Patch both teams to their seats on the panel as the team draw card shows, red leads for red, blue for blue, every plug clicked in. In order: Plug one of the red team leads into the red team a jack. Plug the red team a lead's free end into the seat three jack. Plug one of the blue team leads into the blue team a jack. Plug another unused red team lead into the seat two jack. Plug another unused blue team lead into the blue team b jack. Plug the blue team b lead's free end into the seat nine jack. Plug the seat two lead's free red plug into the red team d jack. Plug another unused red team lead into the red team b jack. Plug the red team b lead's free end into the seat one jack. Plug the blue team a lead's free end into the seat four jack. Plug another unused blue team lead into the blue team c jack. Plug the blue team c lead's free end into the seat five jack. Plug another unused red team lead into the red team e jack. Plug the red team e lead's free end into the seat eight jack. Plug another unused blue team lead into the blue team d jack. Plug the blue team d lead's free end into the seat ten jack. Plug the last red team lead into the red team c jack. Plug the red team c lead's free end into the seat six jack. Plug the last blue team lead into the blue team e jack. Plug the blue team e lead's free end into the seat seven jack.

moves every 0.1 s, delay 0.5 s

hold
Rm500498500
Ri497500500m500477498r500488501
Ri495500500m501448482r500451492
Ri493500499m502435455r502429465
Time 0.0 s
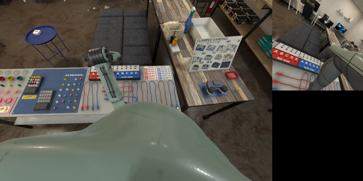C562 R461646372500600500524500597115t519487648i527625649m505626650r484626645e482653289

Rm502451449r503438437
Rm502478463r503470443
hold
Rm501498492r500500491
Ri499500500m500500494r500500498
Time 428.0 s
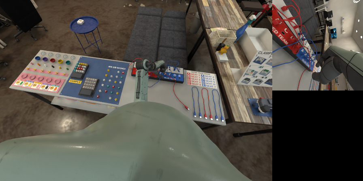C562 R554677378557578476543496590011t520535649i521578650m508552589r487548580e504657282

R541505458504513505500
R541505459503513505500
R540504460503512504500
R538503460502510503500
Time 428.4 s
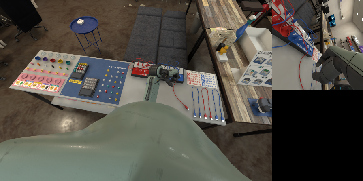C562 R572680359544584470561496579011t520535649i521578650m508552589r487548580e508660273

R535502463502509503500
R531501468502507502500
R527500473501505501500
R521500478500503501500
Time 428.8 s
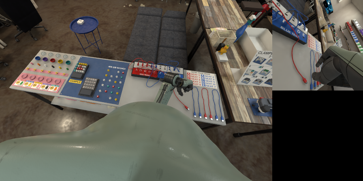C562 R590683340530589467576498565011t520535649i521578650m508552589r487548580e512661267

R511499488
hold
hold
hold
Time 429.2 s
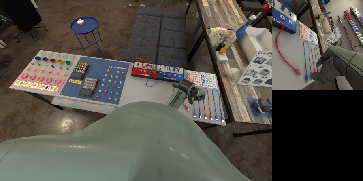C562 R604684324522592467584500555011t520535649i521578650m508552589r487548580e515662264

R500500500500501500500
hold
R500503500
R500509500e500509500
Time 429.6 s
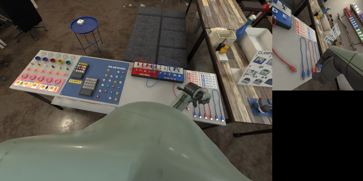C562 R608683319520592467585500553011t520535649i521578650m508552589r487548580e517661263

R500515500e500517500
R500517500e500519500
R500513501e500515500
R500506500
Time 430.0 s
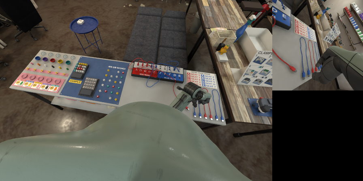C562 R608684319520592467585500553011t520535649i521578650m508552589r487548580e517661263

hold
hold
hold
hold
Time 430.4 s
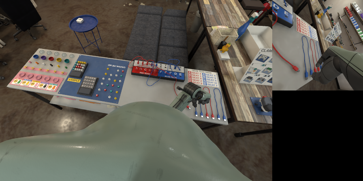C562 R608684319520592467585500553011t520535649i521578650m508552589r487548580e517661263

R496512505495500495500
R492523510489499491500
R488528513484499488500
R488529514482499486500
R490529512483498486500
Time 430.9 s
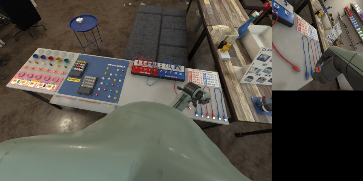C562 R608683319520592467585500553011t520535649i521578650m508552589r487548580e517661263

R492527510485498487500
R494525507488499490500
R496523505492499493500
R498518502496499497500
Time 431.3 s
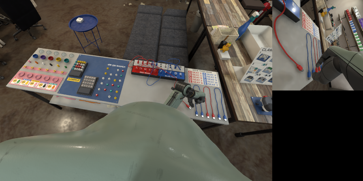C562 R606691322531583454585498553011t520535649i521578650m508552589r487548580e514662264

R499513500499500499500
R500507499
hold
hold
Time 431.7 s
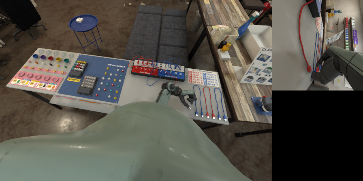C562 R603702326546562437583495555011t520535649i521578650m508552589r487548580e512661268

Rt501503500i500497500
Rt501504500i500496500
Rt501504500i500496500
Rt501504500i501495500
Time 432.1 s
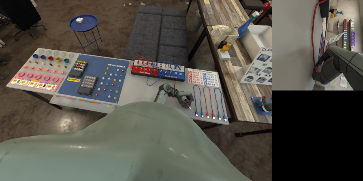C562 R602708327548558434583494556011t519535648i521578650m508552589r487548580e512661269

Rt501504500i501496500
Rt501504500i501495500
Rt501505500i500495500
Rt500502500i500495500
Rt501504498i501495498m500500499r500500499
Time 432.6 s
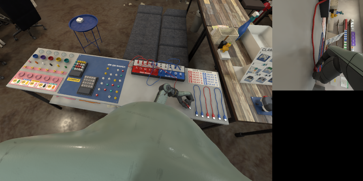C562 R602708327548558435583494556006t519538649i521574650m508552589r487548580e512661269

Rt502509497i502492497m500500496r500500496
Rt501507498i501495498
Ri501494498m500500496r500500496
Rt501507498i501492497m500500496r500500497
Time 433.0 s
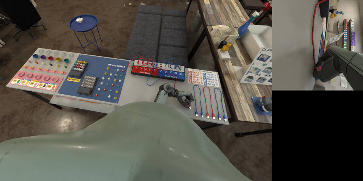C562 R603708327548558435583494556001t519541649i522571651m508552590r487548580e512661269

Rt501506499i501494498m500500496r500500497
Rm500500496r500500497
Rm500500496r500501497
Rt501508498i501492498m500500496r500501497
